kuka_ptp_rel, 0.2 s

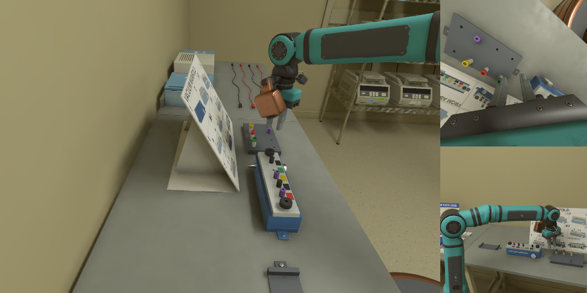R joints 61 5 99 0 76 -93, 373 -566 113, 0 1 -100, -53 85 0, 26. Base. Camera 745 104 468, -24 -82 -52, -97 25 6

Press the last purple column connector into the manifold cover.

PTP_REL {A1 2.92, A2 3.18, A3 -3.25, A4 0.00, A5 0.05, A6 -2.92}
